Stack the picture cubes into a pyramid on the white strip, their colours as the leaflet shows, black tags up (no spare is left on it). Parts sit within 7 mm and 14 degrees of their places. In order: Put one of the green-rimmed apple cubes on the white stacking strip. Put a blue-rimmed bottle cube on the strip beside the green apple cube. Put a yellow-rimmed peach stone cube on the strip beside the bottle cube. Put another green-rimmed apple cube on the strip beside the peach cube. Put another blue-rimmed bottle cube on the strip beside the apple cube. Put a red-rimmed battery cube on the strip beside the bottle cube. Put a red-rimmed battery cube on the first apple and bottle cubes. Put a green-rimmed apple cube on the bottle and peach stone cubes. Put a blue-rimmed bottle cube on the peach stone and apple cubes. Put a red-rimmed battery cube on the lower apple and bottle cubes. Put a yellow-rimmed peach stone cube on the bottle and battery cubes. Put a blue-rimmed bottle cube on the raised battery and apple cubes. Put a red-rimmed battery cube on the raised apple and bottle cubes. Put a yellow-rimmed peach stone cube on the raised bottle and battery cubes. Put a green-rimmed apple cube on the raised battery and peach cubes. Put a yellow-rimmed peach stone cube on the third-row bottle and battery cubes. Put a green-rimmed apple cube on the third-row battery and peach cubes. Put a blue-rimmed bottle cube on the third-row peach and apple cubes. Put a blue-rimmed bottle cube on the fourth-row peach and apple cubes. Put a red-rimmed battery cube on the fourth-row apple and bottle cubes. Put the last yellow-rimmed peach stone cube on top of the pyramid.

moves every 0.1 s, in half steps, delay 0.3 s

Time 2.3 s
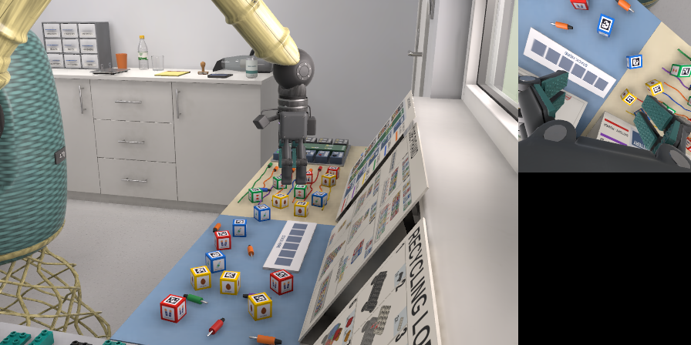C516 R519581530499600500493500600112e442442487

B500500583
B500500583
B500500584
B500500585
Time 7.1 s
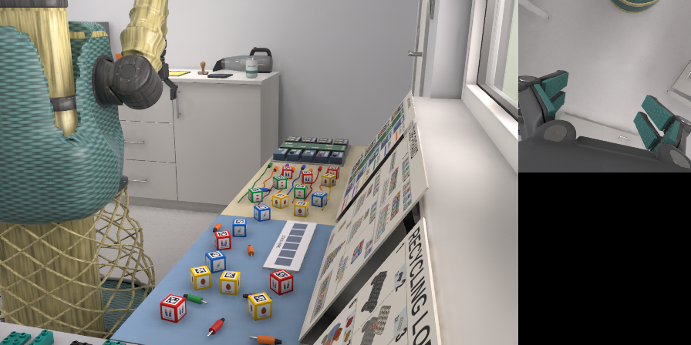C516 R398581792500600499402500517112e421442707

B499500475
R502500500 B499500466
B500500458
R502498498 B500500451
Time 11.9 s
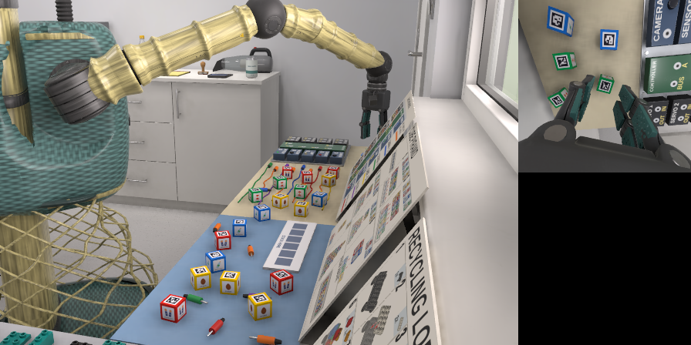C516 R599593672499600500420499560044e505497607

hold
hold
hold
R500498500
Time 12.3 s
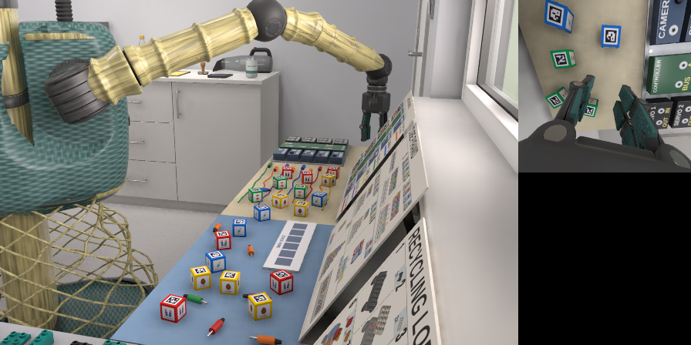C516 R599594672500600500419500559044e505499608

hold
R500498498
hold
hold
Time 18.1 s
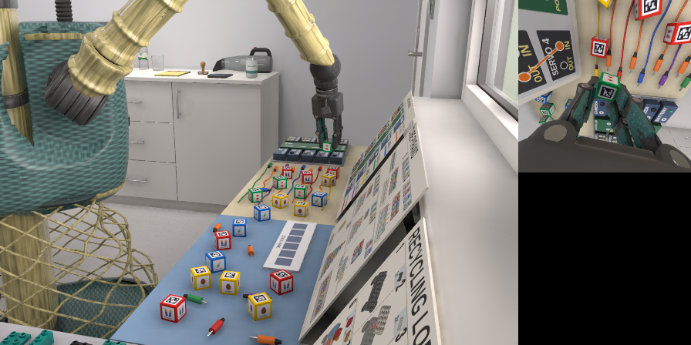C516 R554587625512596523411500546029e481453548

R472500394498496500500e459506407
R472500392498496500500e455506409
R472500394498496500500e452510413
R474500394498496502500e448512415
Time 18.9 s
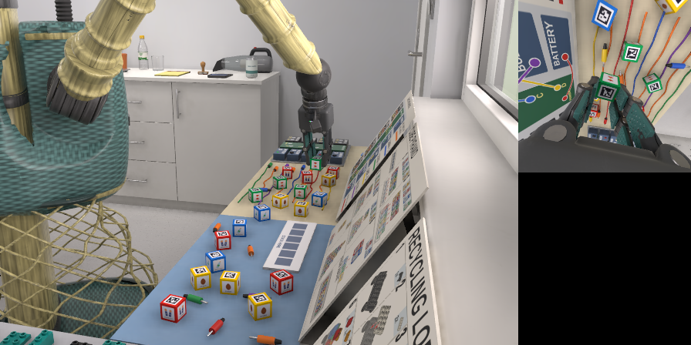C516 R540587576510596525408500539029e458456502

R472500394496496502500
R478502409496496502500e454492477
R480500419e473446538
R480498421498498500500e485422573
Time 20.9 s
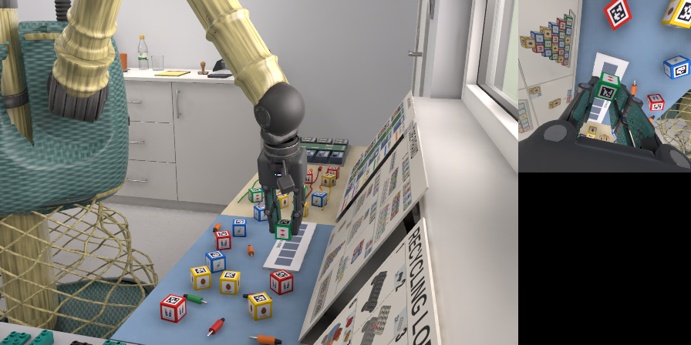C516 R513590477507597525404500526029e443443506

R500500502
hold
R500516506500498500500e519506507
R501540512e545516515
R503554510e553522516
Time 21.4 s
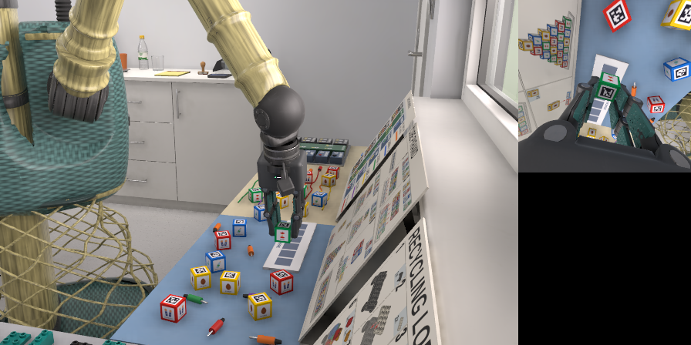C516 R513591477507597525404500526029e444444506

R500550502e540524505
R496534500e520518493
R496518500500500500515
R500508502
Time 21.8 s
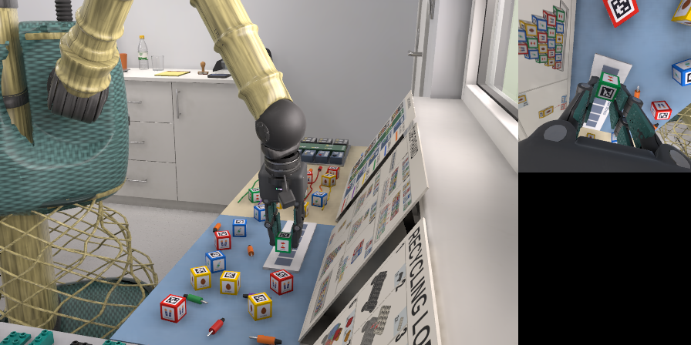C516 R514598478506597525403500526029e452447509

hold
hold
hold
hold
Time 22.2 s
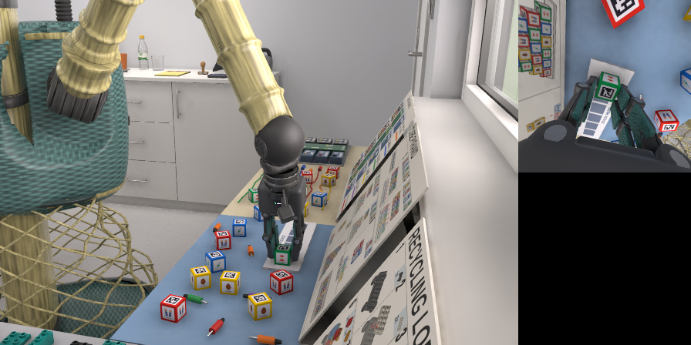C516 R513604478506597525403499526042e455450507

hold
R498498500
R498484500
R498466500
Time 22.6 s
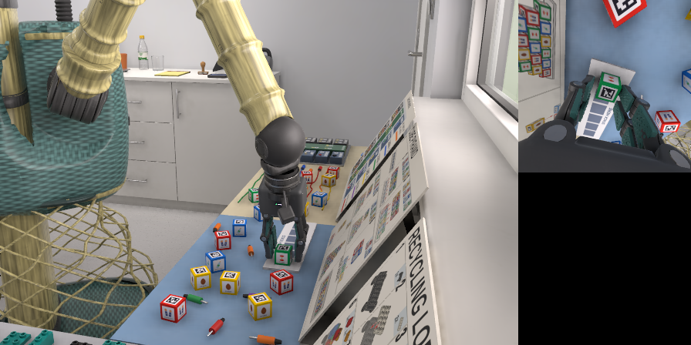C516 R513604478506597525403499526044e455450507

R492444503498506500500
R484432505496512500500e475454550
R472448506494522502500
R462472507492530503500
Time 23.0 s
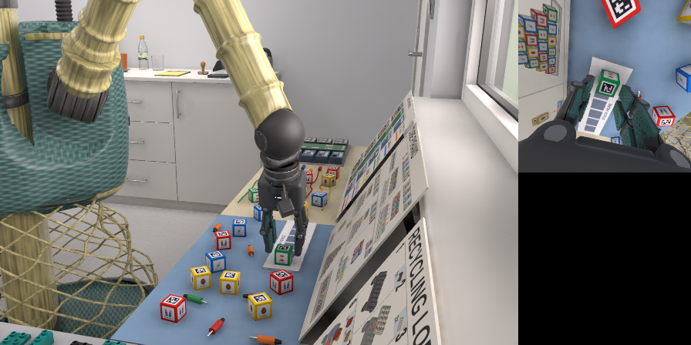C516 R513599478506597525403500526044e453448509

R458492503490532505500
R456500501490534507500
R456502499490534507500
R455504493490534507500
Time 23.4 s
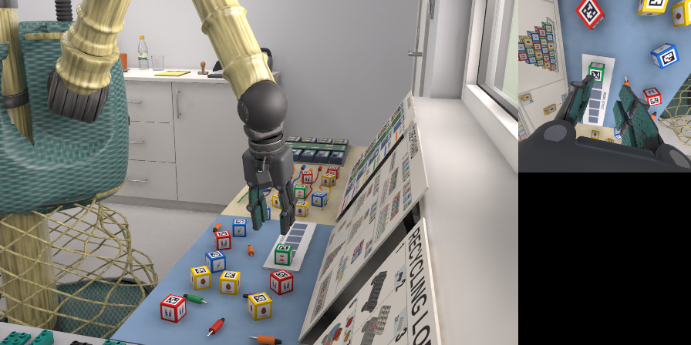C516 R505590479509598517411500546044e449437522

R457506489492534507500e523498542
R459506487492534507500
R459506487493534509500
R459506485493532509500
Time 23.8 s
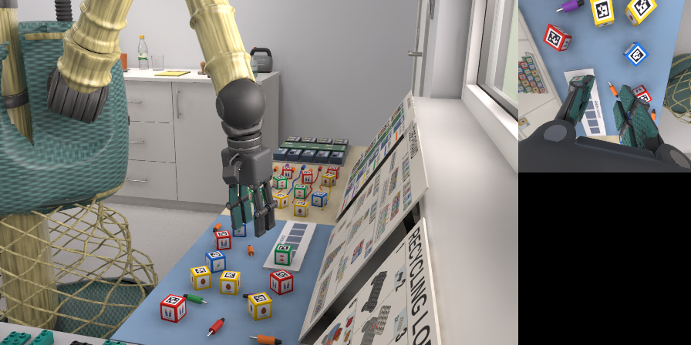C516 R496591478508599509425500566044e450436529

R459510485495532508500
R463514485495530508500
R475518492496520506500
R486520497498510504500
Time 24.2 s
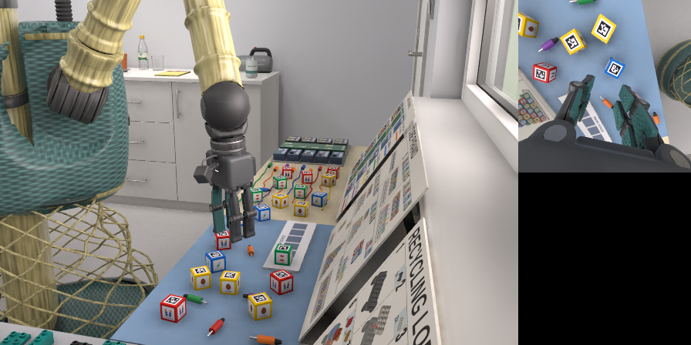C516 R487592475504600503444500583044e456436537

R494512498498504502500
R498504498
hold
hold
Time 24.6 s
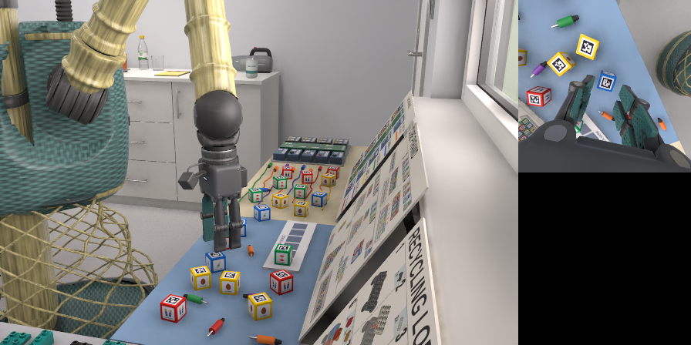C516 R482596473500600500456500590044e461439538

R502518502e511510491
R504534504500498500500e517518479
R502538502e512518473
R500528500
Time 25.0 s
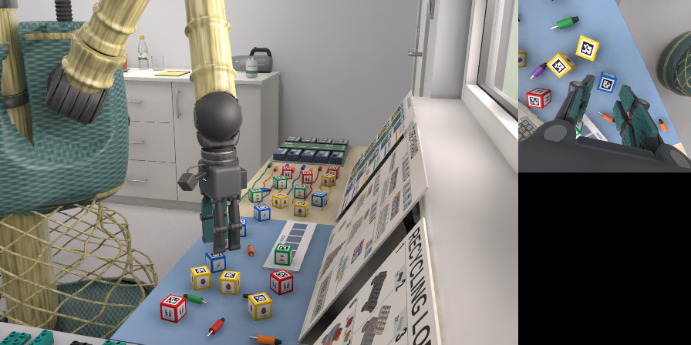C516 R483597473500600500456500590044e462440538

R498514502
hold
hold
R500498500500500500477
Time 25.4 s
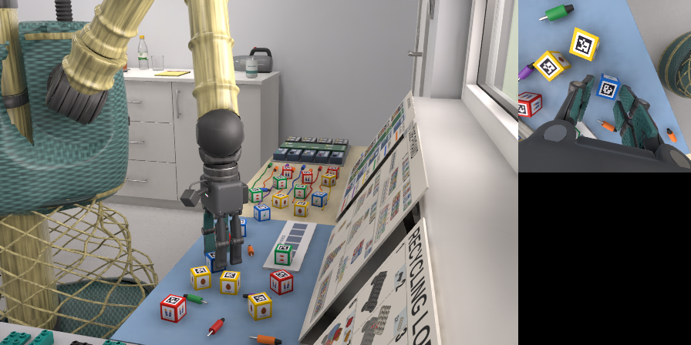C516 R483604473500600500455500589044e465443533

hold
hold
hold
hold
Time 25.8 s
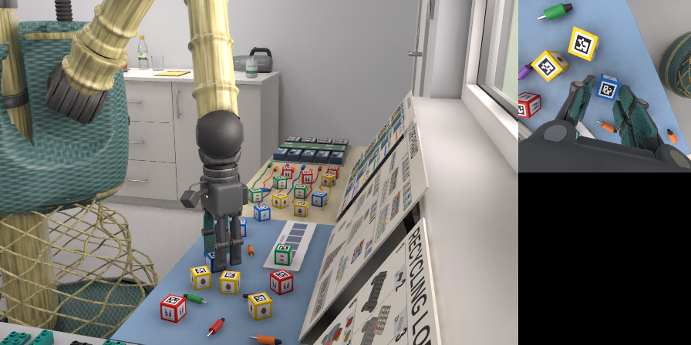C516 R483605473500600500455500589034e465444533

hold
R502484502500498500500
R508468505500494500500
R521460513500484500500
R535462518500474500500
R545472519500468500500e498490528
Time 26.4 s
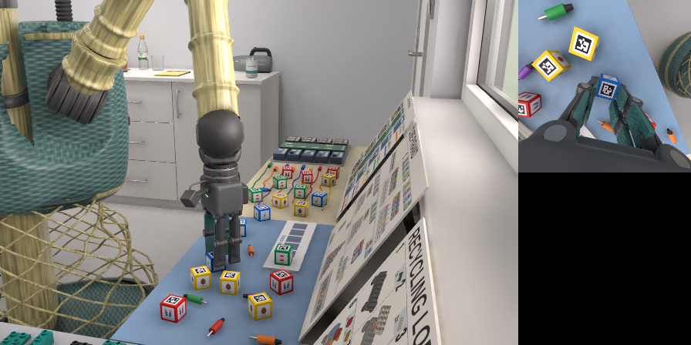C516 R483602473500600500454500589029e464442535

R548482521500464500500e501496520
R548486521500464500500
R548488523500466500500
R548488523500464500500
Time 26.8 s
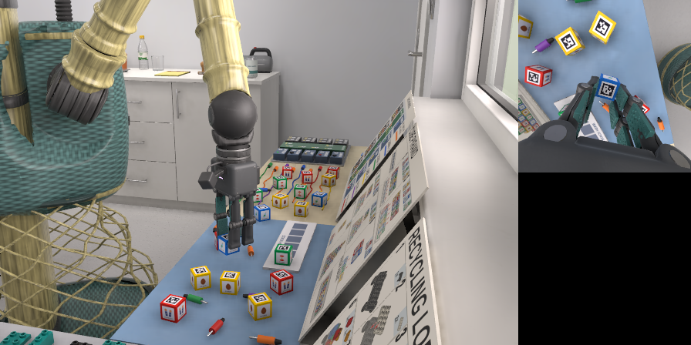C516 R490596476500600500439500580029e463440540

R548490523502464500500
R550488523502464498500
R550490521500464498500e502500504
R546494521500468500500
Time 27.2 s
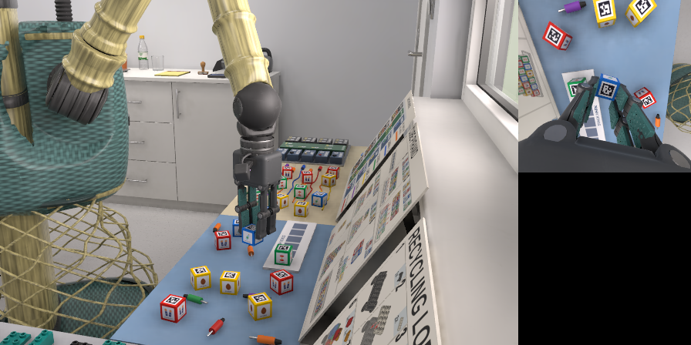C516 R501593481499600500420500560029e463439543

R539498517500472500500
R525508510500478500500
R513514507500488500500
R506510506
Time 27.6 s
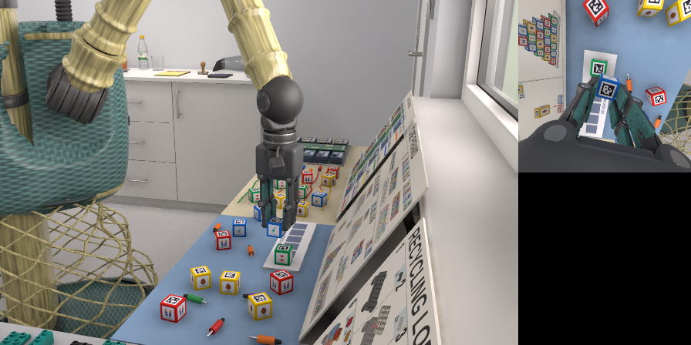C516 R513591486499600500406499534029e464440543

R502502504500500498500
R500498502
hold
R498502500
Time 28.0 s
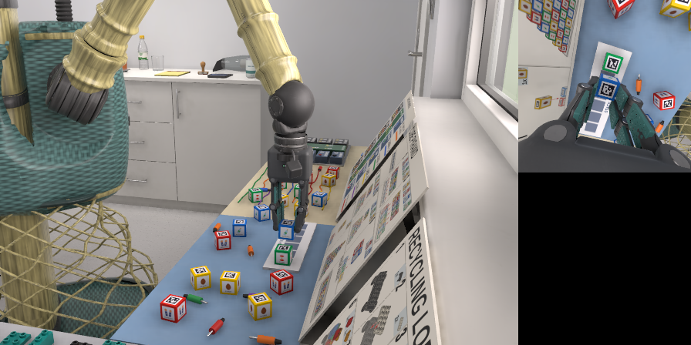C516 R516594487499600500404499526029e465441542

R498520500
R500536502500498500500
R500540502
R500534500500500500500
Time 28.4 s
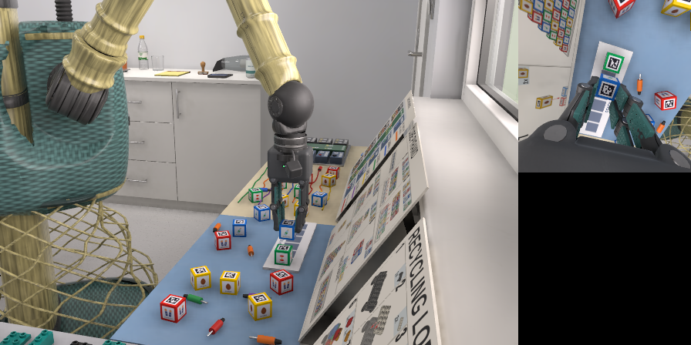C516 R516594487500600500404500526029e465442540

R498520500
R498510502500500500515
R498504502
R500502500
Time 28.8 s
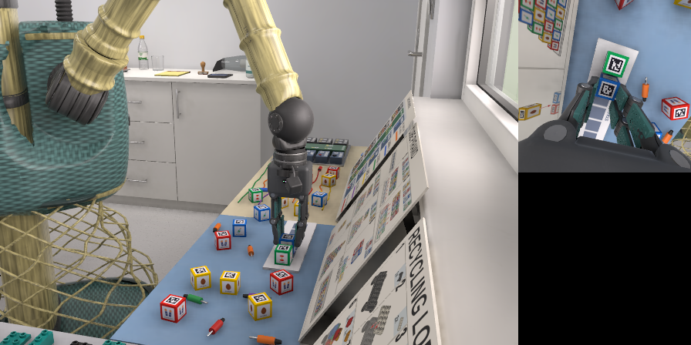C516 R516602487500600500403500526029e468445537

hold
hold
hold
R500484502e497492514
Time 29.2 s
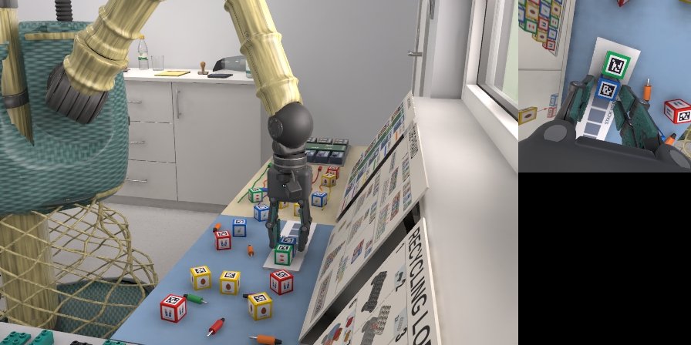C516 R516604487500600500403500526044e469446536

R500466500e490484523
R498440494500504500500
R495424482500510500500
R490430467500516500500
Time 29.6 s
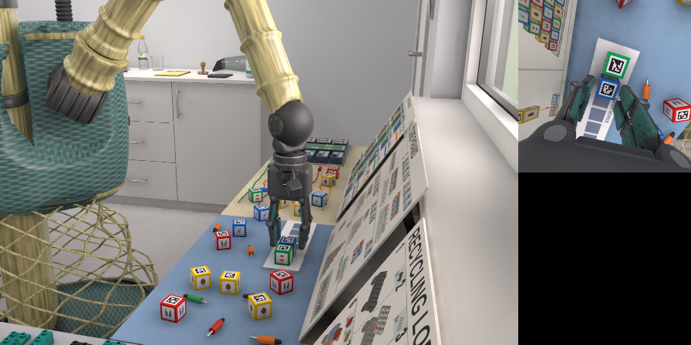C516 R516600487500600500403500526044e468444539

R487450453500522500500
R488474441500530500500e504504498
R485490431500534500500
R483500429500534500500
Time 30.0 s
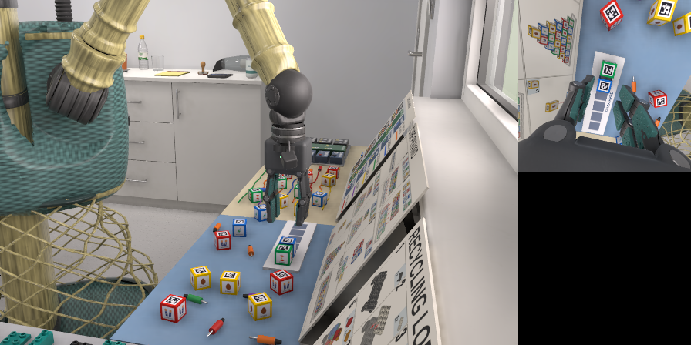C516 R514587482500600500406500535044e462439542

R479506427500534500500
R481508427498536500500e524526474
R481510427498536500500e526528476
R483508429498534500500
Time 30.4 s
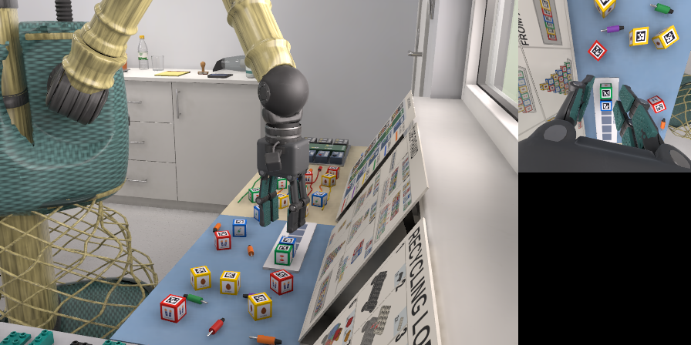C516 R511585467500600501418500557044e463441538

R481508429500534500500
R481510429500534500500
R481514429498534500500
R484524439498530500500e522538466
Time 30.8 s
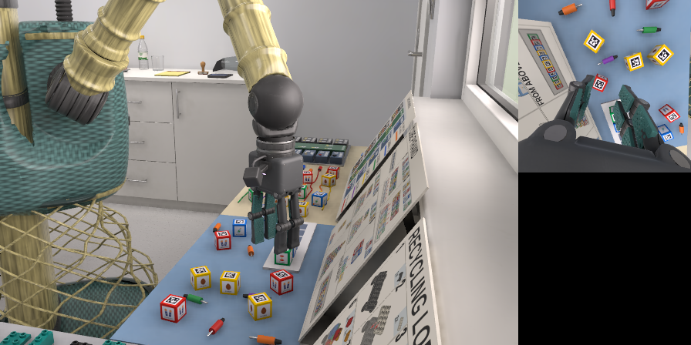C516 R507587450500600500436500577044e468447531

R486534447498526500500e524540466
R492536469498516500500e516532473
R495528486e509520481
R498514498500502500500
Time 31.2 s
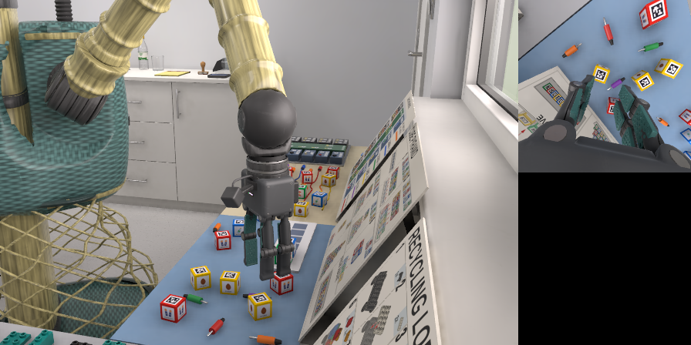C516 R503593434499600500459499591044e473457521

hold
R498496506
hold
hold
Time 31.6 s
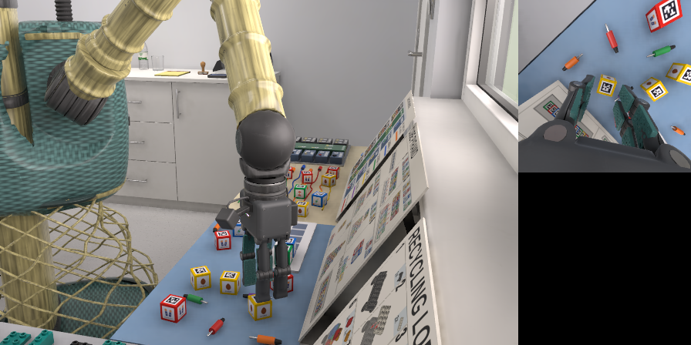C516 R502598432499600501462499593044e474459519

hold
R504518502
R506536502500498500500
R502536500
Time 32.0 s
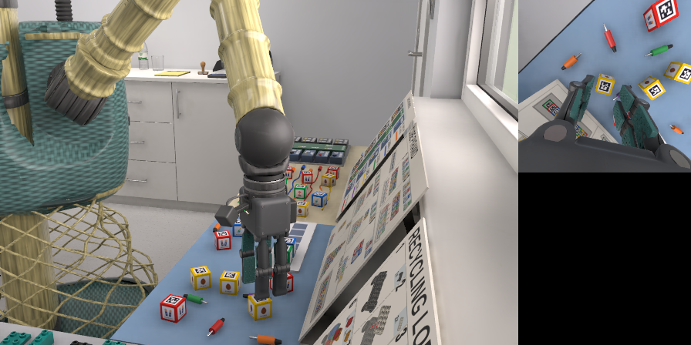C516 R502597433499600500462500593044e474459519

R498522500
R498508504
R500500506
hold
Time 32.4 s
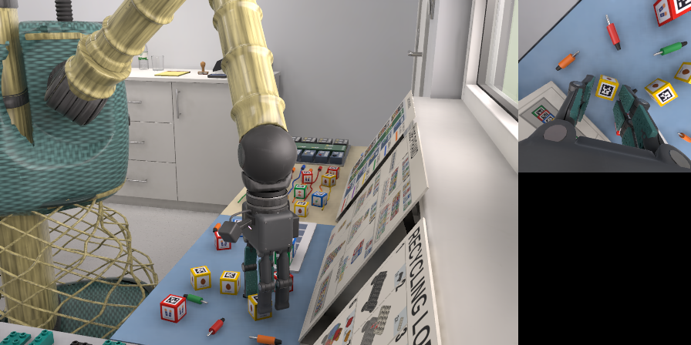C516 R503604432499600500462499592044e476462516

R498496504500500498477
R498498500
R498500498
hold
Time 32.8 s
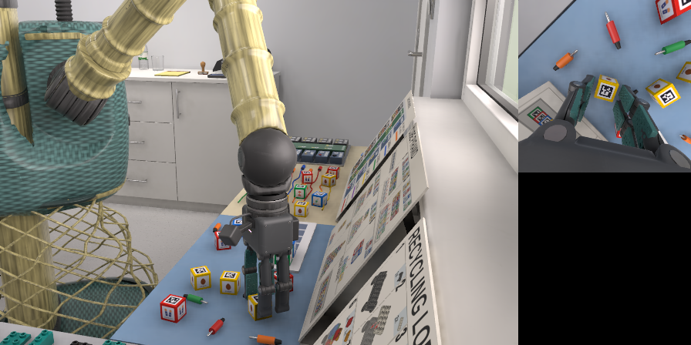C516 R503604433500600500462500592044e476462516

hold
hold
hold
R500488502
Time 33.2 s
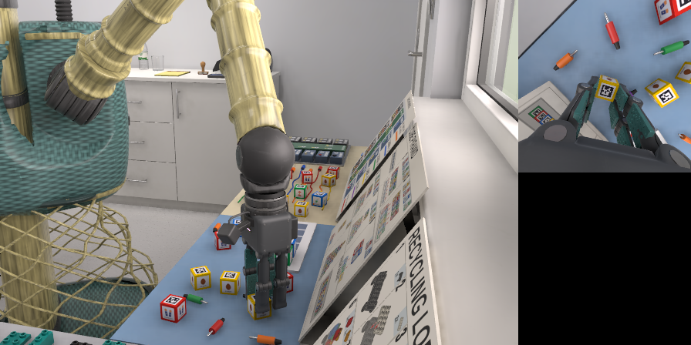C516 R503604433500600500462500592029e475462515

R501470508500498500500e500486522
R504452528500488500500
R510442551498480502500
R515450571498472502500
R518468583500468500500
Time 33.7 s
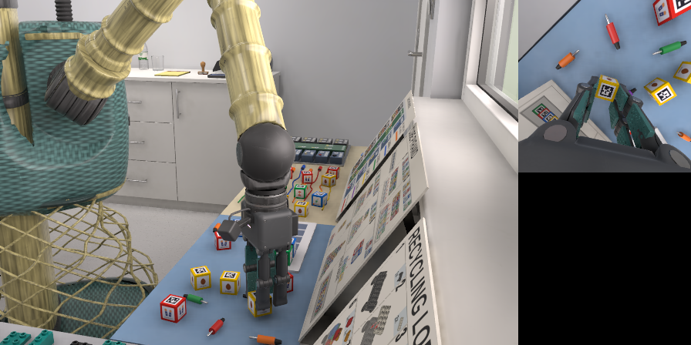C516 R503601434500600501460499592029e474459519

R518484587500466500500
R518494583500466500500e492480531
R524500583502464500500e494482530
R524504579502464502500
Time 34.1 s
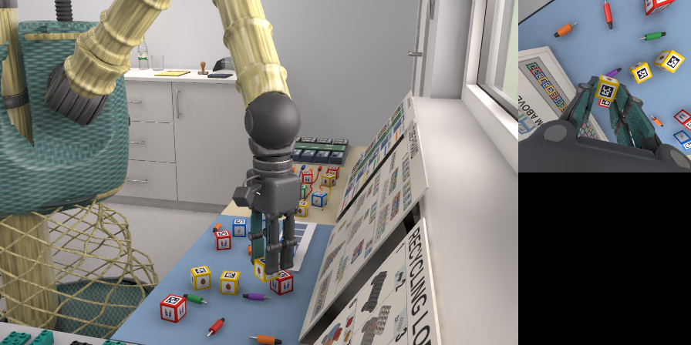C516 R507592450500600499441500581029e470449531

R518500579502464502500
R516494583502466500500
R520492585500466500500
R522496585500466500500e491482537
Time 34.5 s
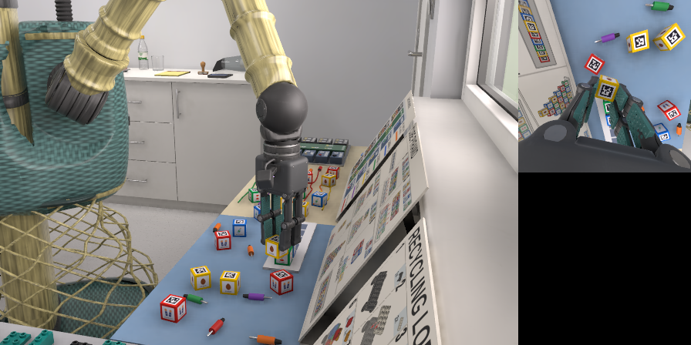C516 R511592465500600500423500564029e469445537

R519502577502468500500e492486531
R513504567502470500500
R509512545502480500500
R506518524500490500500
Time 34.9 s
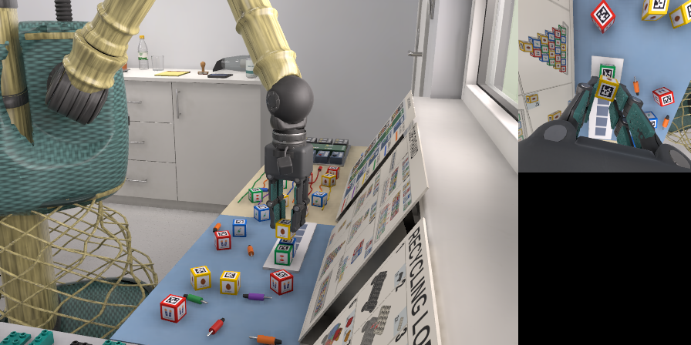C516 R515591484500600499409500541029e466441544

R503514510
hold
hold
hold
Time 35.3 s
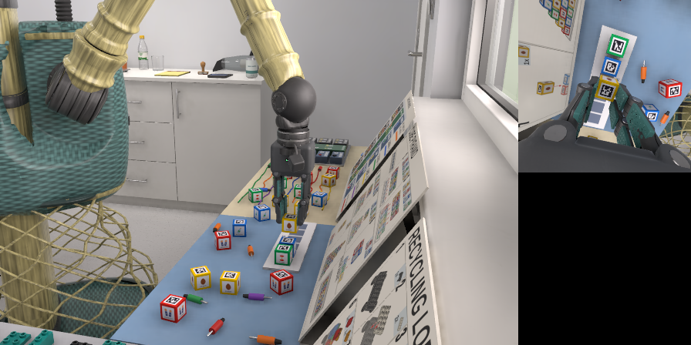C516 R517593494499600500404500526029e466440547

hold
hold
R500516500
R500534500
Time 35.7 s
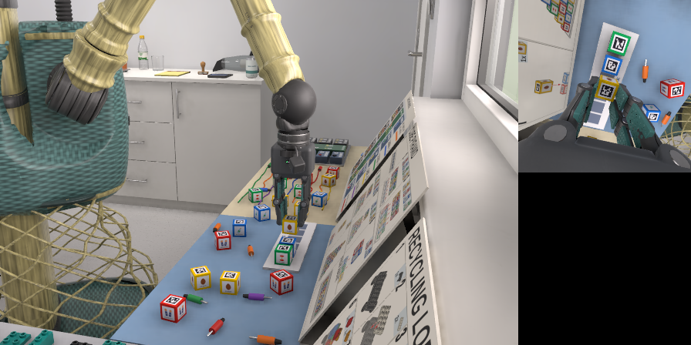C516 R518594495500600500403500526029e466440547

R500538500
R500528500
R498516502
R498510502500500500515
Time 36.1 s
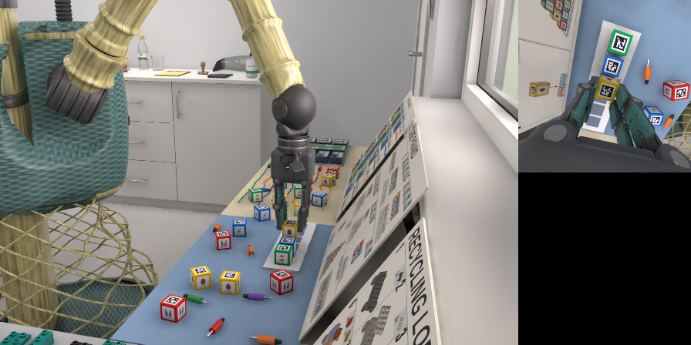C516 R518598495499600500403499526029e468443545

hold
R500502500
hold
hold
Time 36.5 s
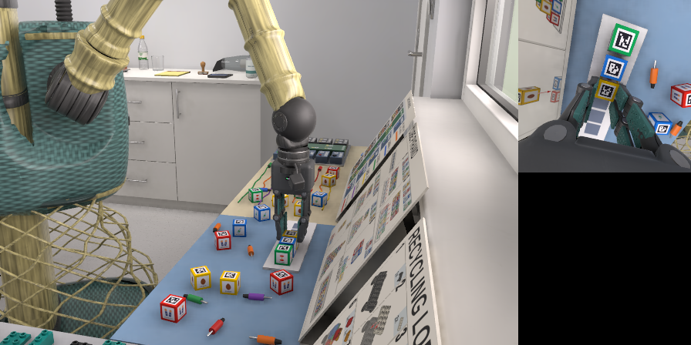C516 R518602495499600500404499526029e470445543

hold
R500482504e493490511
R501462508e484480523
R504446526e475472542
R507440548e472468558
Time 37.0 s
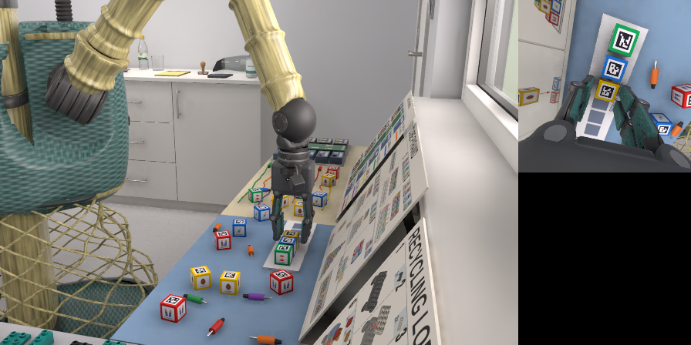C516 R518603495499600500404499526044e470445542

R511456575e481472572
R515478595e491482577
R515496605502500500500e499492576
R516504611
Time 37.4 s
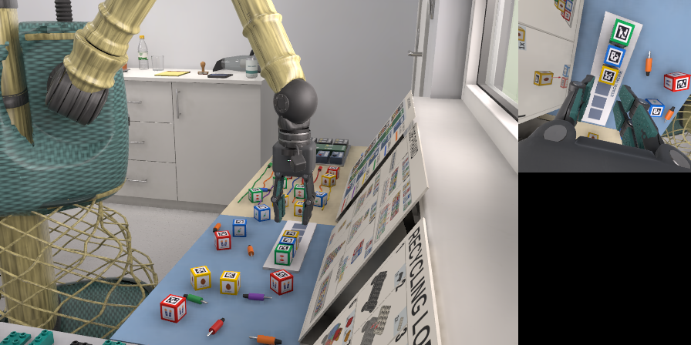C516 R519591502500600500403500526044e464438555

R518506611
R518508611
R518508611e499504576
R518506611
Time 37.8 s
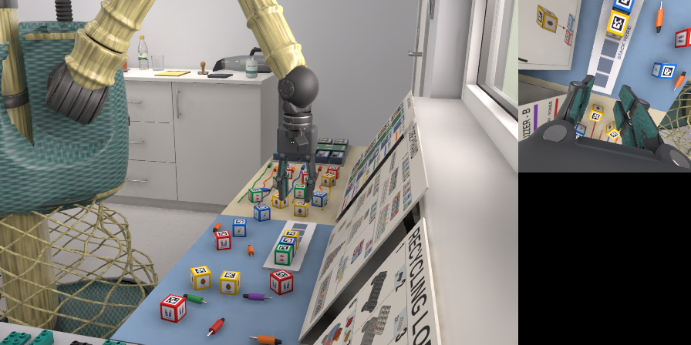C516 R522590523500600500404500526044e464437568

R516506613
R516506609502502500500e495508573
R517508603e495512571
R515512595e496514560
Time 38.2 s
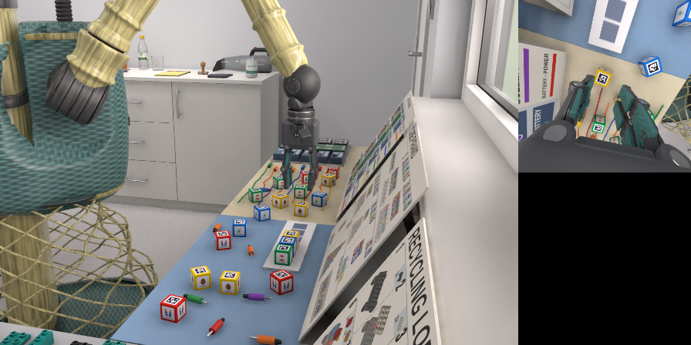C516 R526592547499600500404500526044e464438585

R508518564e504514534
R506522530
R503516510
hold
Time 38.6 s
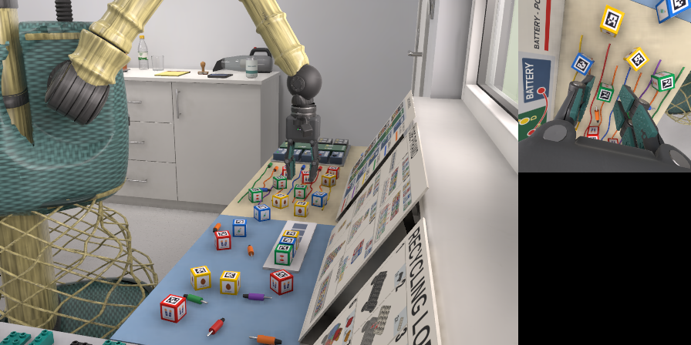C516 R529594570499600500404499527044e463441602

hold
R500498500
hold
R500500498
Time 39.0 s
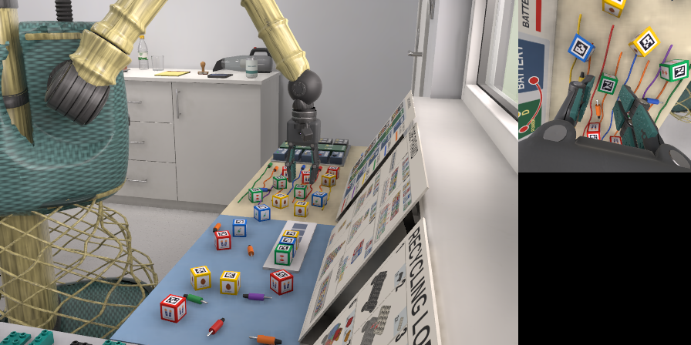C516 R530597574499600500404499527044e465443603

hold
R500500498
hold
hold
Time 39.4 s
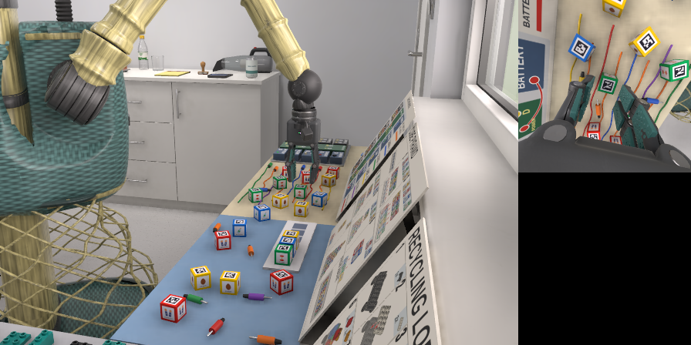C516 R530597574499600500404499527044e465442603

R496516500500498500500
R494532500500496500500
R496534500
R500526500
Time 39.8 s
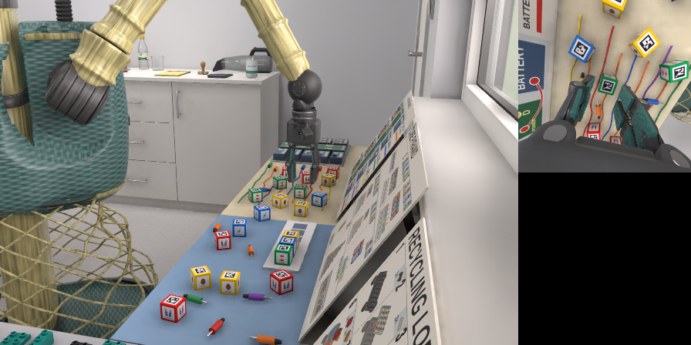C516 R530597574499600501404499527044e465442603

hold
R500504502
hold
R500500500500500498477
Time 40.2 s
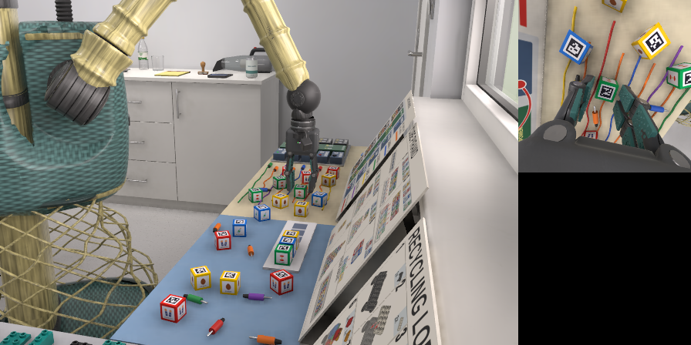C516 R529604574499600501403499526044e470445600

hold
hold
hold
hold
